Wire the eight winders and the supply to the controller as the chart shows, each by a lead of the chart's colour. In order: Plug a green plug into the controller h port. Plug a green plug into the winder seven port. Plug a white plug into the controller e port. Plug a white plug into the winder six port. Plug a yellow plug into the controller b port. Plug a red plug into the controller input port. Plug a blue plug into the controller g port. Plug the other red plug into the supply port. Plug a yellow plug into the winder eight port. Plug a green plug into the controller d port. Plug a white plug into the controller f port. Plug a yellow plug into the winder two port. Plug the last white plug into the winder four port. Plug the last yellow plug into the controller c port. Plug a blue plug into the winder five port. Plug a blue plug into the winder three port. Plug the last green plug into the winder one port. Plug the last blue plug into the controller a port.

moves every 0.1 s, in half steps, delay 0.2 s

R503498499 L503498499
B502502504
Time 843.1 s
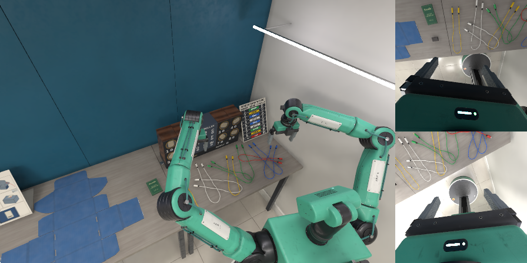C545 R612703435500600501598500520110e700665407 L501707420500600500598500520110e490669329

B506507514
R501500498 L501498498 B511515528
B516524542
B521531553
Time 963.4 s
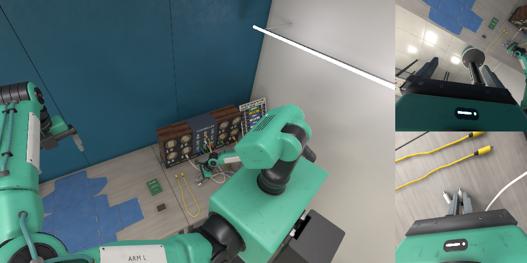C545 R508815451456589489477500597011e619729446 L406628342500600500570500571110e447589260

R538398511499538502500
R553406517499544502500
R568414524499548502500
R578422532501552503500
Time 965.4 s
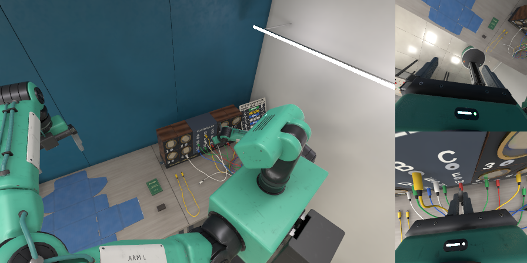C545 R537784506476587544588500548011e636722446 L406627342500600500570500571110e447589260

hold
hold
R495496509500502500500
R489496519500504500500
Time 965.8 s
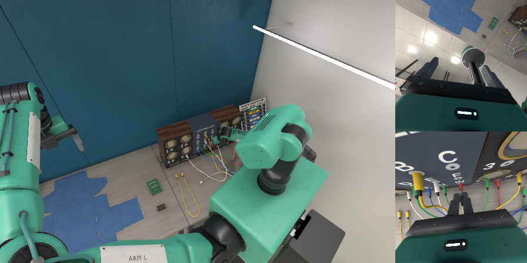C545 R537784506476587544588500548011e636722446 L406627342500600500570500571110e447589260

R486496523
R487498519
R492498516
R493498514
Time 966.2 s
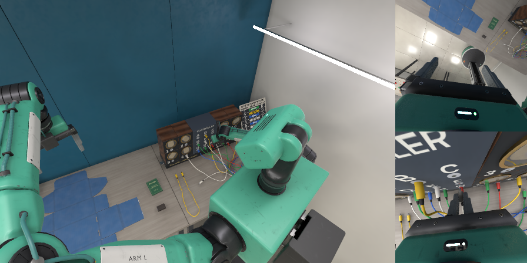C545 R535784510477587544589500546011e631723448 L406627342500600500570500571110e447589260

R493498513
R493498514
R492498516
R491498518
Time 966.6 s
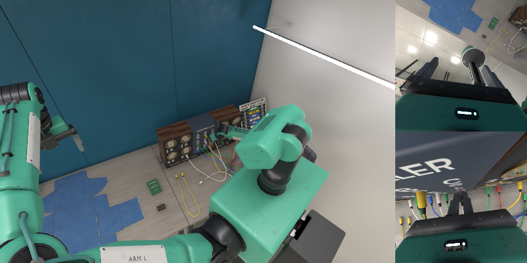C545 R534784512477587543589500546011e629723448 L407627342500600500570500571110e447589260

R491498518503500503500
hold
R497498509
R499498504
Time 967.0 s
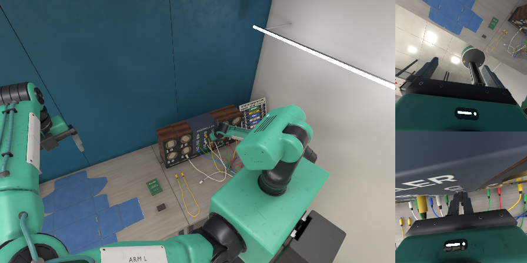C545 R533784513478588543589500547011e628723449 L406627342500600500570500571110e447589260

R500498500
R501498498
R501498498
hold
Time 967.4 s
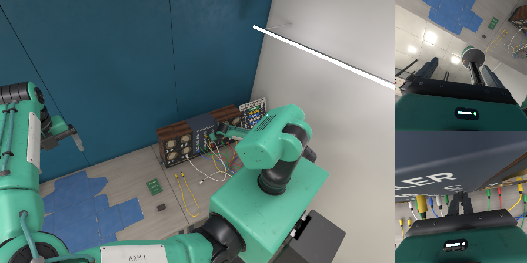C545 R533784513477587544589500546011e629723448 L406628342500600500570500571110e447589260

hold
hold
R501498498500500500515
hold
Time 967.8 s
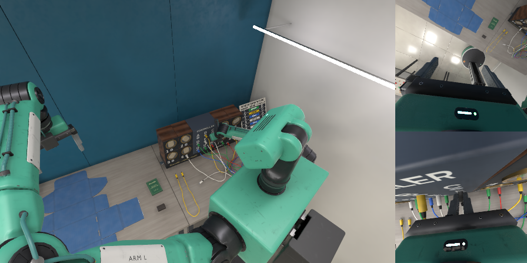C545 R533784513477587544589500546011e629723448 L406627342500600500570500571110e447589260

hold
hold
R503494497
R508474490
R511450481
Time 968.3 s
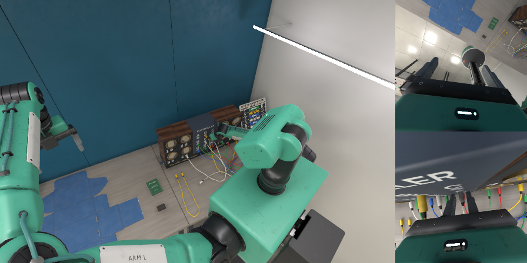C545 R533784513477587544589500546026e629723448 L406627342500600500570500571110e447589260

R516420472
R520400467e536460517
R522392461500502500500e536454519
R517394457
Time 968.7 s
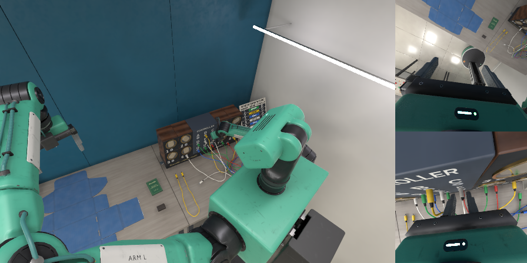C545 R535772509477587544589500546026e636718450 L406627342500600500570500571110e447589260

R495414447500502500500
R471438439500502500500
R442482435500502500500
R425520437500504500500
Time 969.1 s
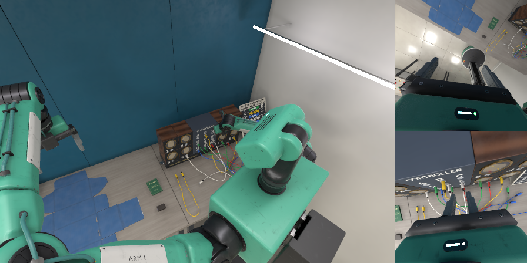C545 R536753499477587545589500545026e638713452 L407627342500600500570500571110e447589260

R414544438
R413548440500502500500
R417548441500502500500
R419548442500504500500e413542476
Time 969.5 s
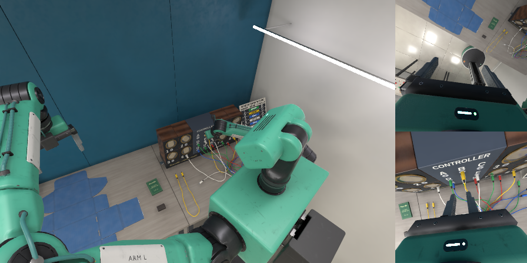C545 R520757487478587545590500543026e622725449 L406628342500600500570500571110e447589260

R419546442e413536476
R416546443
R416548443500502500500
R418550443
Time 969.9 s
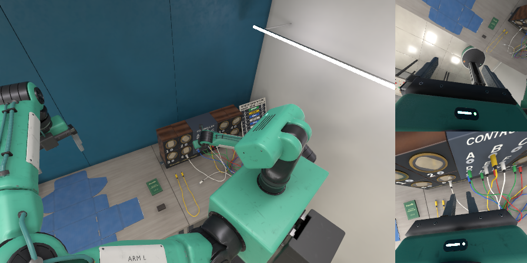C545 R502768476480587545591500541026e604733444 L406627342500600500570500571110e447589260

R424558445499502502500
R434568453501502503500
R456578468e453516466
R477580481e469512474
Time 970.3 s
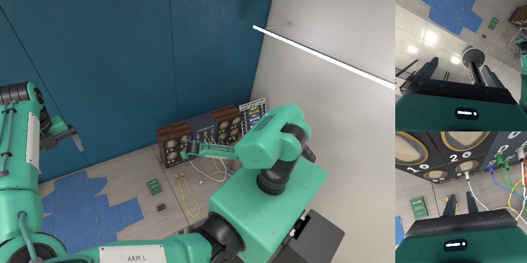C545 R485779465480587545592500540026e588739435 L406628342500600500570500571110e447589260

R494562494e485508482
R501542498e491506488
R503520499
hold
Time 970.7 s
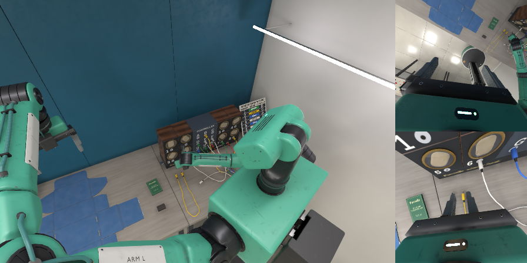C545 R480794461480586546592500540026e584741431 L406628342500600500570500571110e447589259

R504498499500502500500
hold
hold
hold
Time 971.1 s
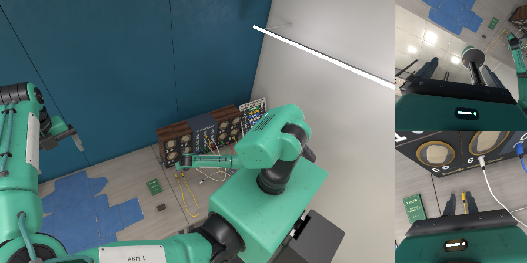C545 R480796461481586546592500539026e584741431 L406628342500600500570500571110e447589260

hold
R504498501
hold
R504498501
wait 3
R500504500
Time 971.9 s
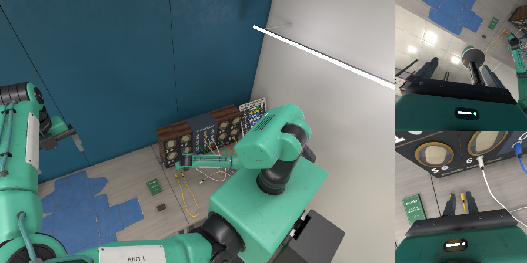C545 R480796462481586546592500539026e584741431 L406628342500600500570500571110e447589260

R500512500497502501500
R500536500
R502560501
R504570499
R503566499
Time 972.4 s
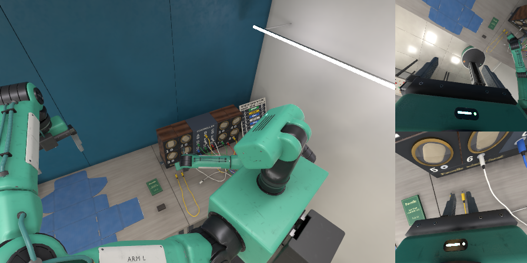C545 R480801462481587545593500538026e583742429 L406628342500600500570500571110e447589260

R503556499
R503544499
R503530499e486500497
R504518501
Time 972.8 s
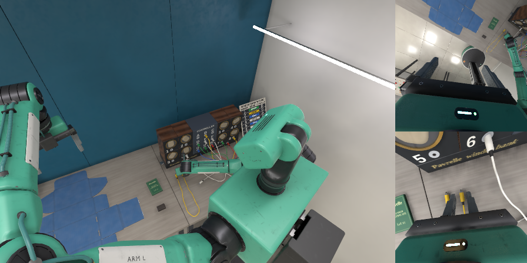C545 R480815462481587546592500538026e580744425 L406628342500600500570500571110e447589260

hold
hold
R503498499
hold
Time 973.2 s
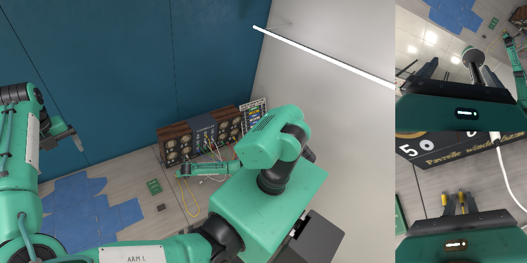C545 R480818462481587546592501538026e580744425 L406628342500600500570500571110e447589260

hold
R502498501
hold
R500498500
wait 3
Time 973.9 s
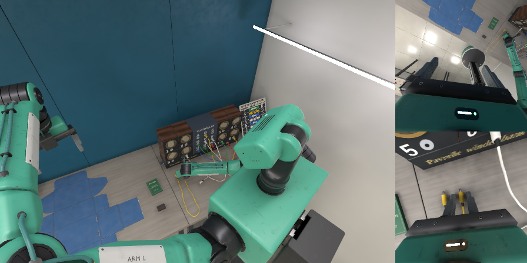C545 R479818462481587546592500538026e579744425 L406628342500600500570500571110e447589260

R503498499500500500474
R503500497
hold
R505498498
hold
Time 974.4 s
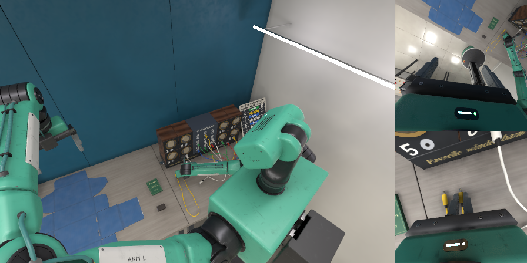C545 R479818461481587546592500538011e579744425 L406628342500600500570500571110e447589260

hold
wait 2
R502476501
R502452501
R502424501500498500500
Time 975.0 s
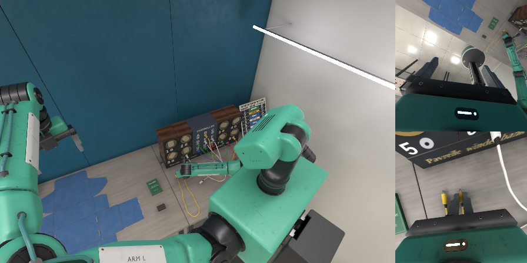C545 R480818461481587546592500538011e580744425 L406628342500600500570500571110e447589260

R504408501500496500500
R511400506500494500500e523482538
R521402514500492500500
R534408525500492500500
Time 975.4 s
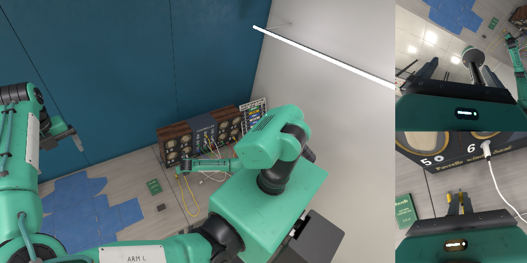C545 R480802461480587545592500540011e585742430 L406628342500600500570500571110e447589260

R544416532500492500500
R551424541501492498500
R550428550501494498500
R532444558500496500500
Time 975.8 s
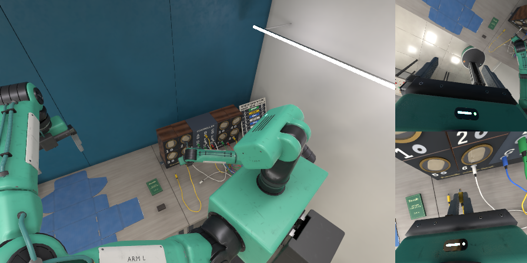C545 R487783466477587544589500545011e595737439 L406628342500600500570500571110e447589260

R511462563500496500500e507470534
R496482552
R492494535
R493498514
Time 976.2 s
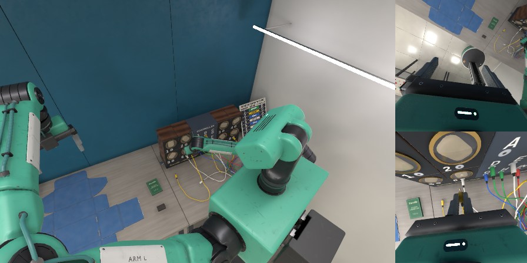C545 R493773478476587543587500548011e598732445 L406627342500600500570500571110e447589260

R499498504
R503498499
hold
hold
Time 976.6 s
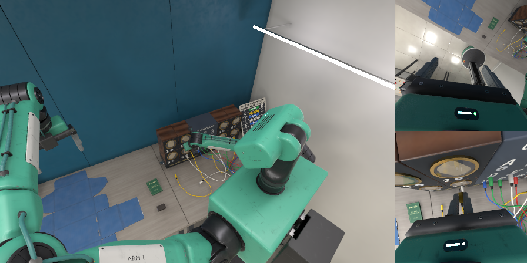C545 R491773481476587543587500548011e597731446 L406628342500600500570500571110e447589259

hold
R496500511
R490502522
R487500525
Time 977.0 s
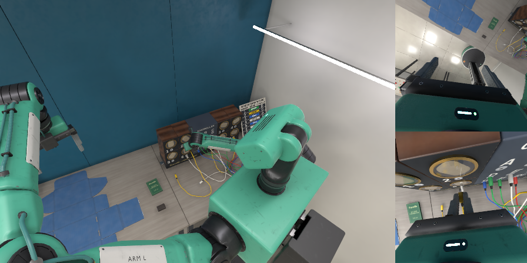C545 R491773482476587543587500548011e597731446 L406628342500600500570500571110e447589260

R488498521
R492496516
R495498513
R495498513
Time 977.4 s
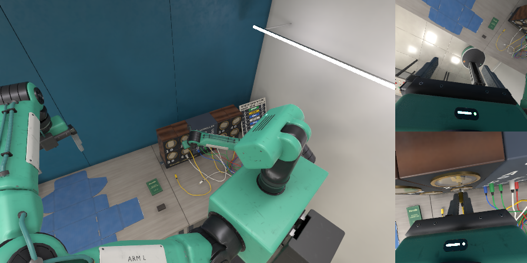C545 R488774487476587543588500548011e594730447 L406628342500600500570500571110e447589260

R495498515
R494498517501502503500
R491498518
R491498518
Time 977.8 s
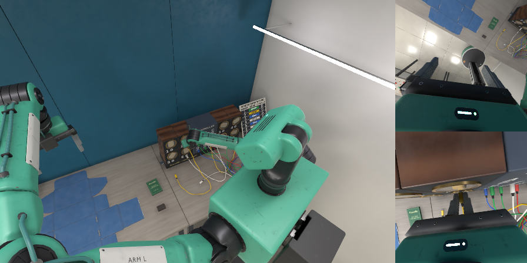C545 R488774488477587543587500549011e592730447 L407627341500600500570500571110e447589260

hold
R499498508
R501498503
R503498499
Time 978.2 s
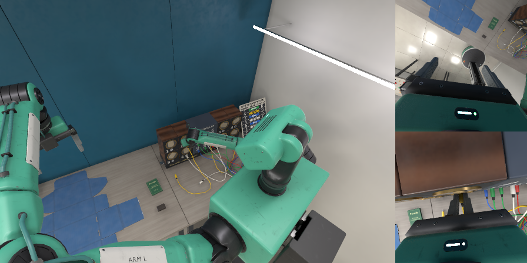C545 R487774489477588542588500548011e591730447 L406627342500600500570500571110e447589260

R503498497
hold
R503498497
hold
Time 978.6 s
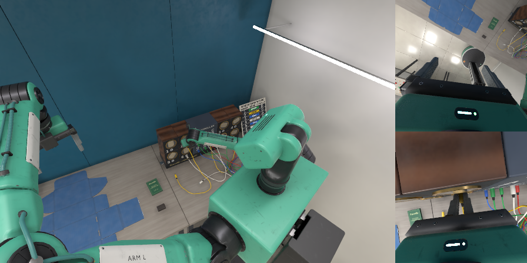C545 R487774489476587544588500548011e592730447 L406628342500600500570500571110e447589260

hold
R503498497500500500520
hold
hold
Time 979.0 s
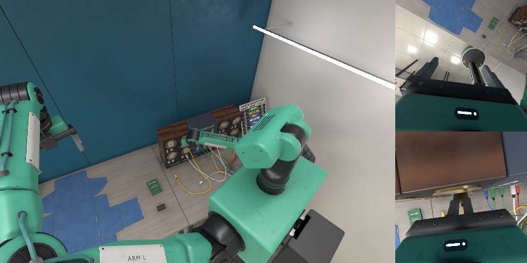C545 R487774489476587544588500548017e592730447 L406628342500600500570500571110e447589259

hold
R504494499
R507478492
R513458481500496500500
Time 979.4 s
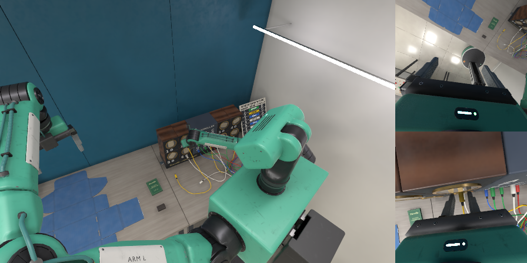C545 R487774489476587544588500548031e593730447 L406628342500600500570500571110e447589259

R521440465500484500500e529484519
R531436449500468500500
R540458436500454500500
R546490429500444500500
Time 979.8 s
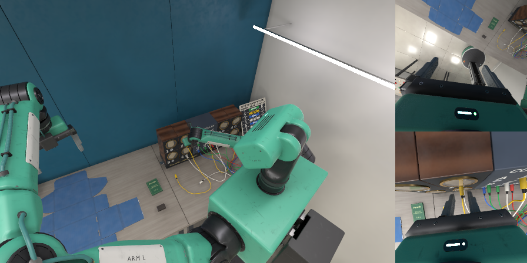C545 R491763482471587541582500557031e599727450 L406628342500600500570500571110e447589259

R546516431498440499500
R541526438497440501500
R538530439499438502500
R538530441499438502500
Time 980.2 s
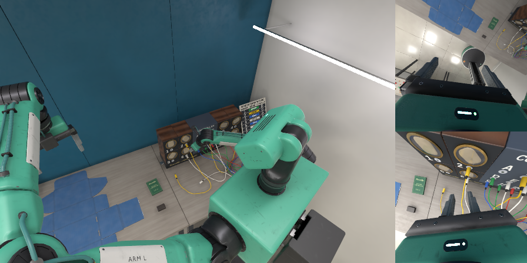C545 R499764468457587526553500585031e616724451 L406627342500600500570500571110e447589260

R538530439499438502500
R538530439497438501500
R540538440497440501500
R539546444497442501500
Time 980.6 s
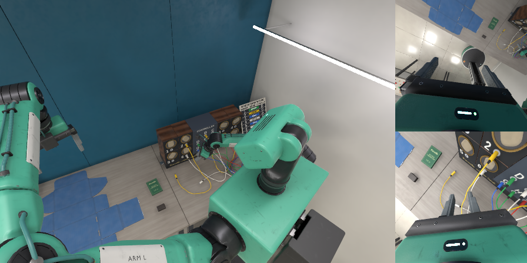C545 R506770456450586506511500599031e628718453 L406627342500600500570500571110e447589260

R533558454500446500500
R522562468499456502500
R513552481499472502500
R507536492500486500500
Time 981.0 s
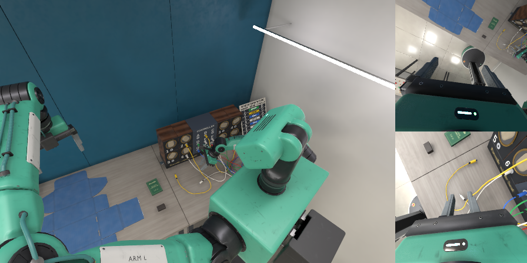C545 R512782447451586486473500596031e631716453 L406627342500600500570500571110e447589260

R503516497500494500500
hold
hold
hold
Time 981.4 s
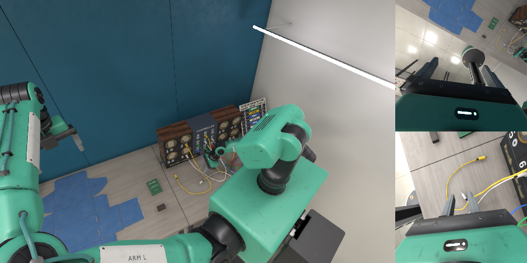C545 R513787446451586483467500594031e631717453 L406627342500600500570500571110e447589260

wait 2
R501500498
hold
R501498498
hold
R501498498
hold
R509502510501500498500
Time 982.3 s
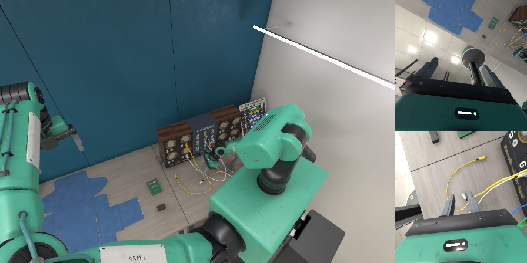C545 R513787446451586483467500594031e630717453 L406627342500600500570500571110e447589260

R523508530501502496500
R536520542502502494500
R543538545502502494500
R538556537
R525572524e494512492
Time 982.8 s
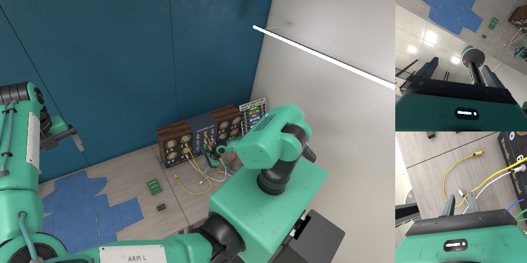C545 R518790452454587484468500595031e633715453 L406627342500600500570500571110e447589260

R512578508
R503574499
R492556487
R479534476
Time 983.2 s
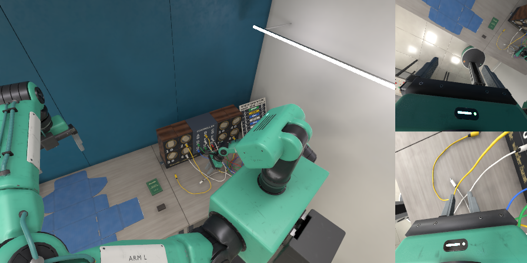C545 R522805456454588484468501595031e631719451 L406627342500600500570500571110e447589260

R471518468
R470512464
R472510467
R475512470
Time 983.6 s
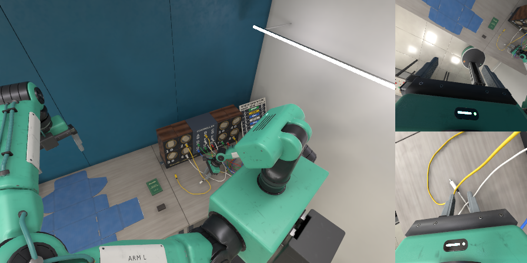C545 R517812451454588484468501595031e626725448 L406627342500600500570500571110e447589260

R482514479
R491516488
R498516495
R501514498
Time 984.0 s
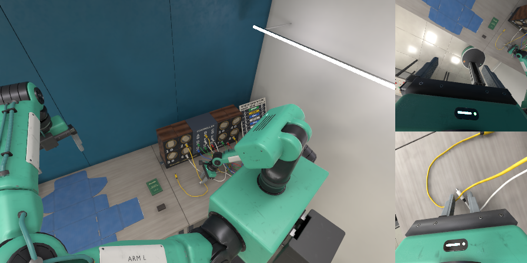C545 R512815446455588484468501595031e622728446 L406628342500600500570500571110e447589260

R503510499
hold
hold
R501498498
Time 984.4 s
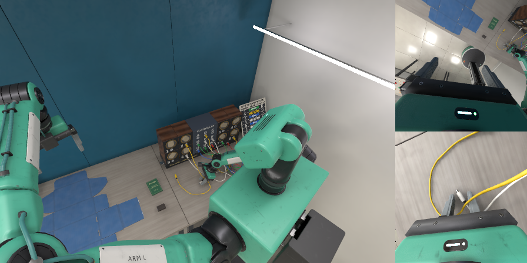C545 R512818446455588484468501595031e621729445 L406627342500600500570500571110e447589260

hold
R501486498
R501464498502500501500
R506448502
R516442508
R532452518500502500500
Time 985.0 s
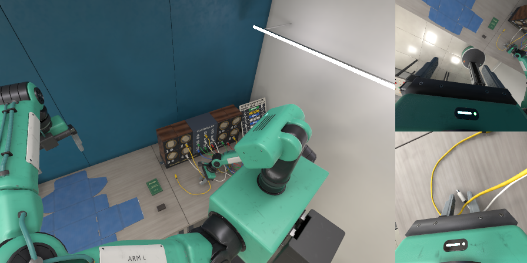C545 R512814446454588485468500595031e623727446 L406628342500600500570500571110e447589260

R549468530
R555488536
R552502544
R534514542
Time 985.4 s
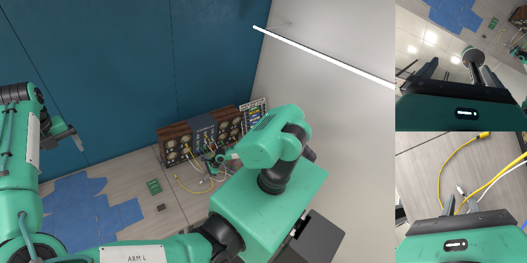C545 R519806450454588486469499595031e632720449 L406628342500600500570500571110e447589260

R508526537
R480526520
R463518497
R455510478
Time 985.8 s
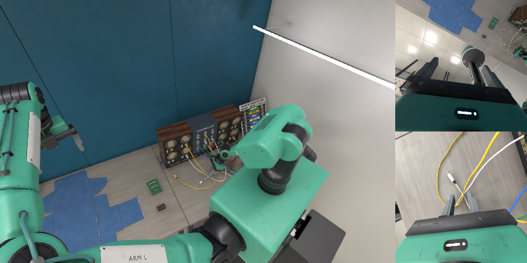C545 R524809458454588485469500595031e631720450 L407627342500600500570500571110e447589260

R451504466
R455502461
R468504459
R482508460
